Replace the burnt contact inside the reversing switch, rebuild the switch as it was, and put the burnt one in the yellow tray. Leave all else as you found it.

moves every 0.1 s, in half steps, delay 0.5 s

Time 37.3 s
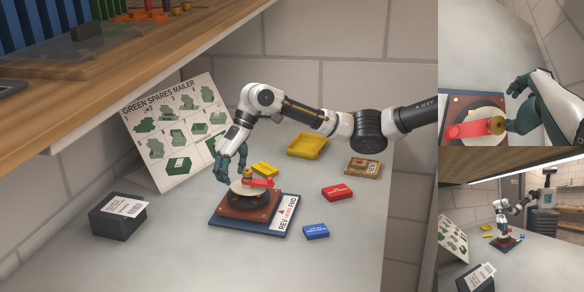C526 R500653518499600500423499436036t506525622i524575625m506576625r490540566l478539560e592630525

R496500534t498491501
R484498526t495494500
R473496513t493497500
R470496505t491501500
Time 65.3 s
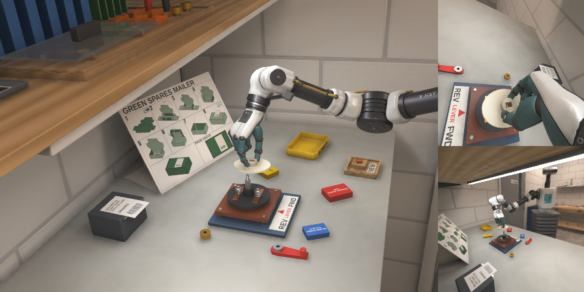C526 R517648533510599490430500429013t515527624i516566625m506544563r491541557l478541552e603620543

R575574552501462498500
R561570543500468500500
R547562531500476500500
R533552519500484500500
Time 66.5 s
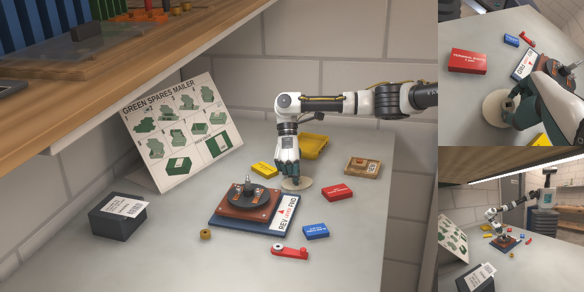C526 R548682557513599496476500403014t515527624i516566625m506545563r490543556l478542551e615620551

Rt500496500i500504500
Rt500490500i500510500m500499503r500499502l500499501
Rt500489500m500499506r500497503l500500503
Rt500489500i500507500m500500506r500499505l500499503
Rt500492500m500500506r500499503l501498506
Ri499503499m500500505r500500502
Ri499502500m500499504r500500502l500500503
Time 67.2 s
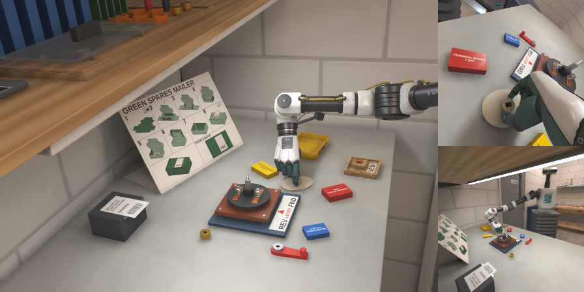C526 R548682557513599496476500403021t515523624i516572625m506545563r490543556l478541551e615620550

Rt500501500i500499500r500499505l500500502
Rt500511500i501491500m500499500r500499503l501500500
R504484497t501518498i502484498m500500497r500500499l501500498
R502466496t501520497i501484497
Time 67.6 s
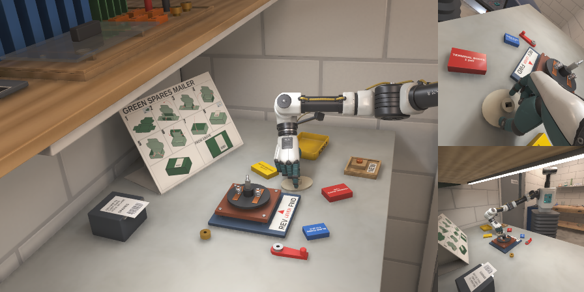C526 R548682557513599496476500403033t515513624i516578625m506544571r490541561l478539557e615620550

R498442495t500495501i499507501m500500502r500500502l500500502
R493422492500502500500t499488502m500500502r500500502l500500502
R478408482501508503500m500500502r500500502
R457404469503514504500i500504500m500500501r500500501l500500501
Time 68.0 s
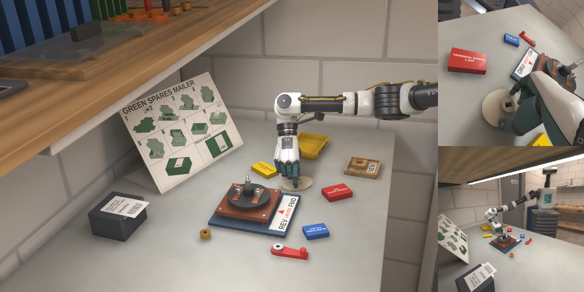C526 R548681557513599496476500403021t515521624i516570625m506543572r490540564l479539558e615619551

R437410456502518505500
R422422446501522507500
R409440440503526508500
R404458437504528509500
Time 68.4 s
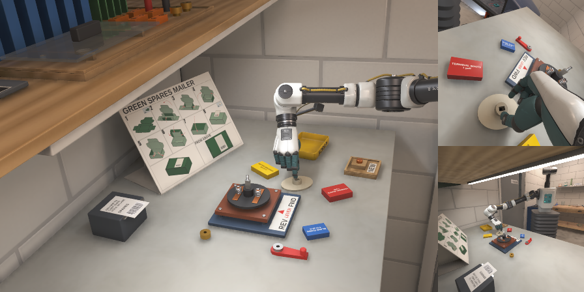C526 R545667556512599496474500404027t515517624i515576626m506543573r490540565l479539559e617612555

R402478434504530509500
R403496434505528507500
R413516442505526507500
R428534452504520506500
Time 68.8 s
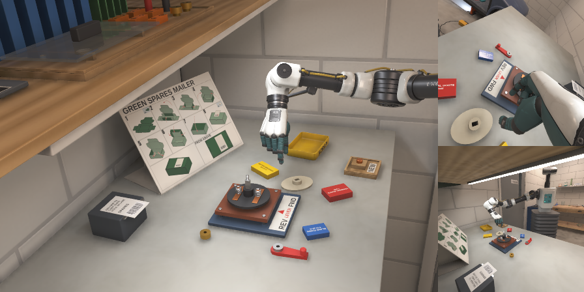C526 R530651546508600497459500409029t515516624i515578625m506543574r490540566l478539560e609613550

R453546469504514505500
R476550481503508504500
R491540491
R501520498
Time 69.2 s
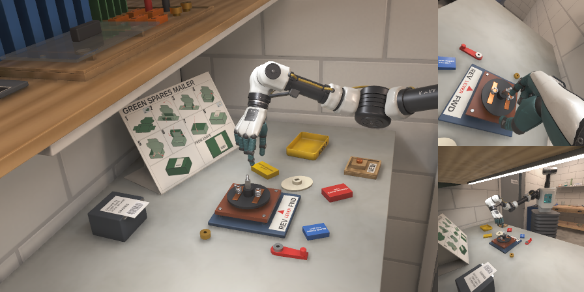C526 R511649534503600498444500417029t515516624i515578625m506543574r490540566l478539560e594621534

hold
R504498497
hold
R504506497t500506500i500495500
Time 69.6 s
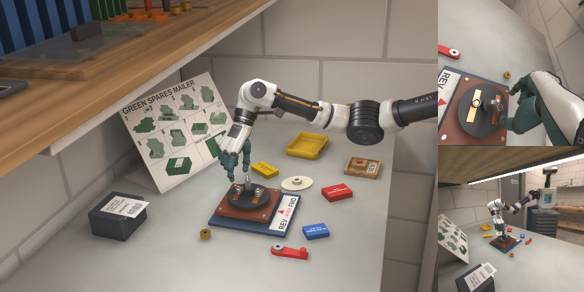C526 R502659529500600499436500423029t515516624i515578625m506543574r490540566l478539560e590625527

R503520499503502499500
R503530499t500506500i500495500
R503530499t500504500i500495500
R503518499t500501500i500499500
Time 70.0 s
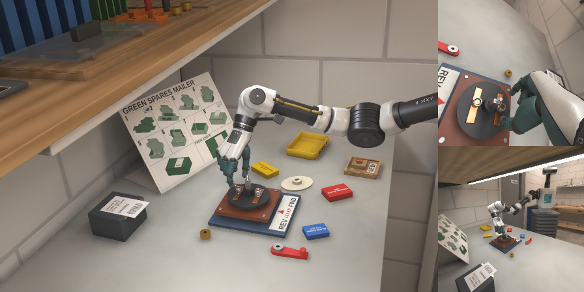C526 R502660528500600500436500423029t515516624i515578625m506543574r490540566l478539560e590625526

R504506497t500505499i500494499m500500499r500500499l500500499
R504498497t500502500i500497500m500501500r500500501l501500500
Rt500505499i500494499r500500499l500500499
Rt500499500i500501500m500500501r500500501l500499500
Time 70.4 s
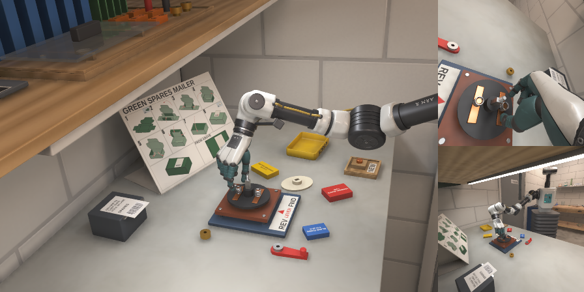C526 R502665529500600501436501423020t515522624i515573625m506543574r490540566l478539560e590627525

Rt500504499i500496499m500500499r500500499l500500499
Rt500502501i500497501m500500501r500500501l500500501
Ri500497501
Rt500502501i500497501
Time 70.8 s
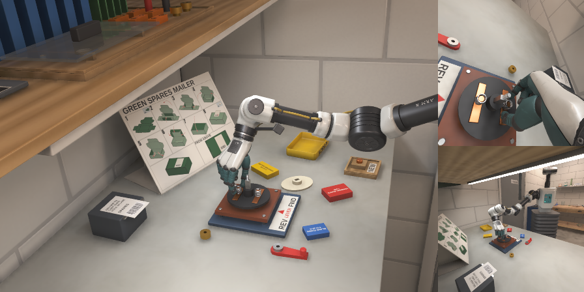C526 R502668529500600501436501423013t515527624i515566625m507544574r490540565l479539559e590627525

Rt500505500i500494500
Rt500506500i501493500
Rt499505500i500497500
Rt500504499i501494498m500500499r500500499l501500499
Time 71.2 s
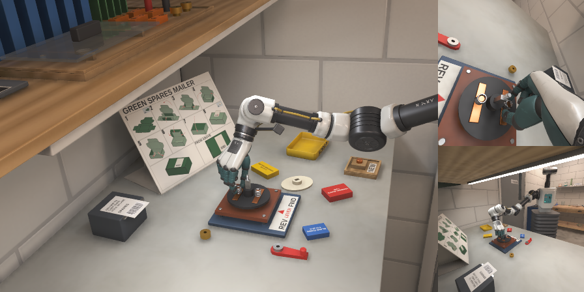C526 R502668529500600501436501423010t515529625i515564626m507544575r490540566l478539560e590627525

Rt501508497i502490496m500500497r500500497l501500497
Rt501509496
R504492497i501491497m500500497r500500497l501500497
R504486497m500500497r500500497l501500497
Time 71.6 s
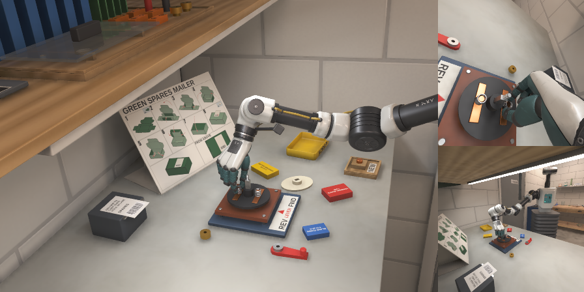C526 R502667529500600501436501423006t515532625i516561627m507544575r490540566l478539560e590627525

R504472497t501509498m500500497r500500497
R503454499m500500497r500500497l500500498
R503446504500502500500
R503448508500506500500m500500497r500501497l500500498
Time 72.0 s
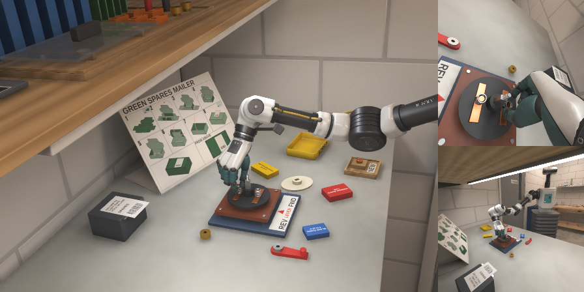C526 R502667529500600501436501423005t515532624i516560625m507544571r490540563l479539556e590627525

R504468527500516500500
R502490553499528502500m500500497l500501498
R503518582500544500500m500500497r499501499
R501540604500556500500
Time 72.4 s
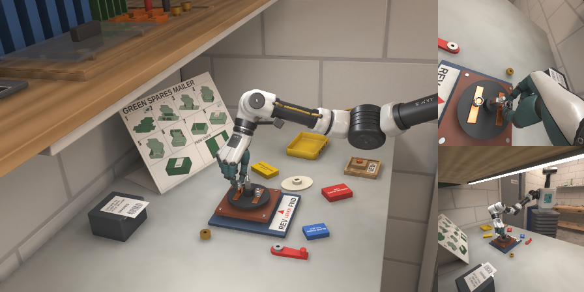C526 R501660529500600501435501424005t515532624i516560625m507544568r491540560l479539554e590625526

R502558609500558500500
R502566600499556502500m500501499r500501499l500501499
R502570584501548503500
R501566564502536501500
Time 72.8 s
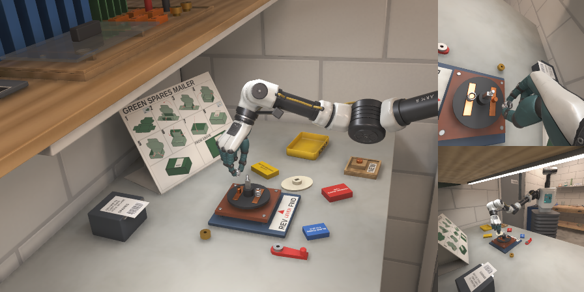C526 R501659542501600500419501442005t515532624i516560625m507544564r490541557l479540552e593623531

R501554537502522501500
R503544515
R504528502502504501500
R504512497
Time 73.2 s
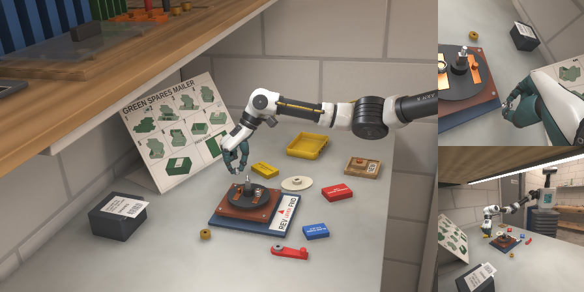C526 R501674562500600499403500475005t515532624i516560625m507545563r490542556l478541551e595624534

hold
hold
Rt501507498i501494498r500501500
Rt500502499i500498499
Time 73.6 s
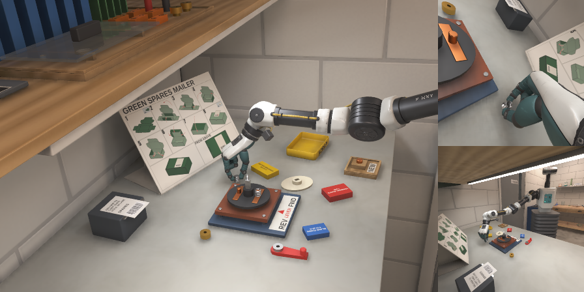C526 R500682566500600499402500482005t515532624i516560625m507545563r490542556l478541551e591623530

Rt500499500i500501500r500499500
Rt500497500i500503500r500499500
Rt500495500i499505500
Rt500491500i499510500m500498503r500500503l500500503
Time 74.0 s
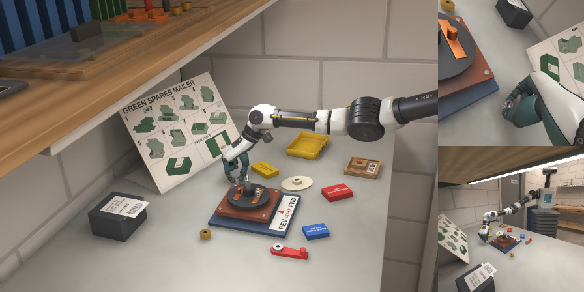C526 R500682566500600500402500482006t515531624i516560625m507545563r490543556l478541551e591622530

Rt500494500i500508500m500499504r500499504l500499503
Rt500497500i500504500m499499507r500499507l501498506
Rm499499507l500499504
Rm500500506r500500504l500500503
Rm500500502l500500502
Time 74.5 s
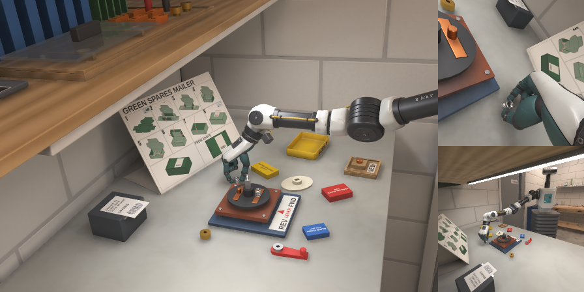C526 R500683566500600500402500482017t515524624i515568625m507544565r490541558l478541552e591623530

Rm500501502r500500502
R506488496
R506472496l501500501
R505452496m500500501
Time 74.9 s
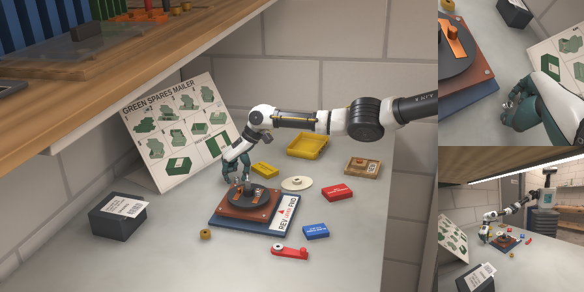C526 R500683566500600500402500482019t515523624i515571625m506543572r490541564l478540557e591623530

R504432484500492500500
R505424464500482500500
R506422436500466500500
R506428409500452500500
